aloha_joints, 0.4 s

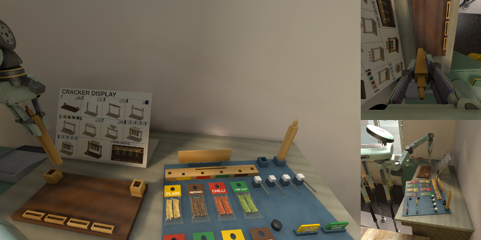R joints -62 118 80 49 73 116 120, 718 332 255, -1 -2 -100, -92 40 0, 20. Torso joints 609. Base. Head -11 29. Camera 245 -17 504, 85 -17 -49, -19 -98 0
[-1.082, 2.054, 1.394, 0.852, 1.276, 2.019, 2.096, 0.16, 0.609, 0.000, 0.000, 0.000, -0.192, 0.514]

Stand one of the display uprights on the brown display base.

[-1.067, 2.022, 1.448, 0.771, 1.319, 1.978, 2.142, 0.08, 0.609, 0.000, 0.000, 0.000, -0.192, 0.514]
